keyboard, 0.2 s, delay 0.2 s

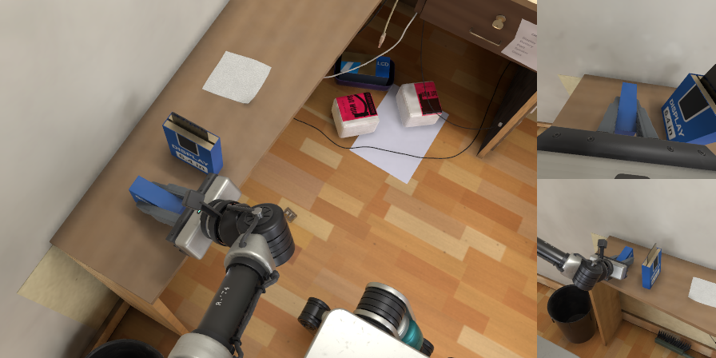R -175 924 327, -72 57 40, 49 0 87, 30. Camera 1625, 3 93 37, 100 -3 0

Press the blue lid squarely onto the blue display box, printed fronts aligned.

> d10 r41 w17 x6
